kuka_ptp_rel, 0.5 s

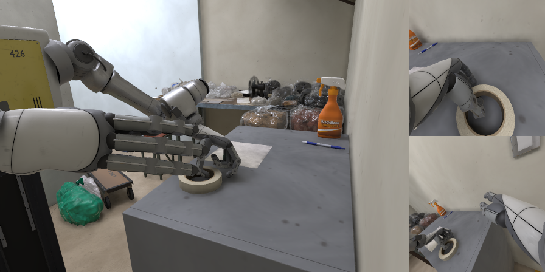R joints 31 38 -9 106 -101 61 -138, 591 -84 1107, -11 86 -50, 98 17 8, 40, tips 30 105 101, 29 155 104, 5 166 110, -19 157 105. L joints 22 45 -16 120 -150 84 -103, 587 215 915, 19 -40 -90, -87 -50 4, 27, tips 15 -20 122, 17 -78 124, 7 -47 80, -11 -43 72. Torso joints 738. Camera 848 -335 1224, -45 84 -30, 89 46 -5

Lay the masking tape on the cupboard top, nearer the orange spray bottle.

R: PTP_REL {A1 0.04, A2 -0.02, A3 -0.03, A4 -0.06, A5 -0.01, A6 0.00, A7 -0.01}
R: GRIP(39.9)
L: PTP_REL {A1 -0.31, A2 -0.08, A3 -0.39, A4 -0.39, A5 -0.39, A6 -0.73, A7 0.03}
L: GRIP(15.7)
L: SET_thumb({thumb_x 1.6, thumb_y -6.4, thumb_z 0.0})
L: SET_index({index_x 2.2, index_y 7.7, index_z 0.2})
